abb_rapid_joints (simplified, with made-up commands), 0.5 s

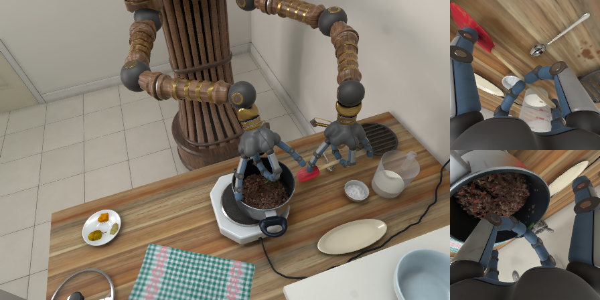R joints 18 92 -83 69 65 -69 43, 982 -19 199, 59 11 -80, 79 16 60, 1, tips 0 -10 162, 121 0 175, 1 10 162, -121 0 174. L joints 32 93 -93 61 89 -76 25, 934 281 90, 22 -2 -97, -97 7 -22, 5, tips 0 12 162, 120 -1 175, 0 -12 162, -117 0 176. Torso joints 139. Camera 1453 -260 1004, -62 13 -78, 30 95 -8
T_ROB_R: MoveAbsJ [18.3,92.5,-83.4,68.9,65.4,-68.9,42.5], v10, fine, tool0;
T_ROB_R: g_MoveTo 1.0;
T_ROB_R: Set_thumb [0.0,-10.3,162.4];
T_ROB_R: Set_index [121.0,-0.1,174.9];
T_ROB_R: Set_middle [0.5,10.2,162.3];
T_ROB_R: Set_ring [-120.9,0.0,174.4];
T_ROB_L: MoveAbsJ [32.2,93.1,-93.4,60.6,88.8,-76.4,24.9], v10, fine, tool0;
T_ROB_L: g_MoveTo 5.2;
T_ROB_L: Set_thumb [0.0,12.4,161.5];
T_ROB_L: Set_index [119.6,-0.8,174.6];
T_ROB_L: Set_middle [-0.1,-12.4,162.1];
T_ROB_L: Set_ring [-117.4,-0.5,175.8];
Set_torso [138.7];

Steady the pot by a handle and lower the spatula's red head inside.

T_ROB_R: MoveAbsJ [18.2,92.5,-83.4,68.7,65.5,-68.9,42.4], v10, fine, tool0;
T_ROB_R: g_MoveTo 9.4;
T_ROB_R: Set_thumb [0.0,-14.8,161.9];
T_ROB_R: Set_index [126.0,0.0,172.9];
T_ROB_R: Set_middle [0.1,15.2,162.2];
T_ROB_R: Set_ring [-125.9,0.0,172.4];
T_ROB_L: MoveAbsJ [37.1,97.3,-91.2,67.0,87.0,-73.5,17.9], v150, fine, tool0;
T_ROB_L: g_MoveTo 0.0;
T_ROB_L: Set_thumb [0.0,6.0,157.3];
T_ROB_L: Set_index [115.6,-0.3,176.4];
T_ROB_L: Set_middle [0.0,-3.1,154.1];
T_ROB_L: Set_ring [-115.5,-0.1,176.8];
Set_torso [137.4];
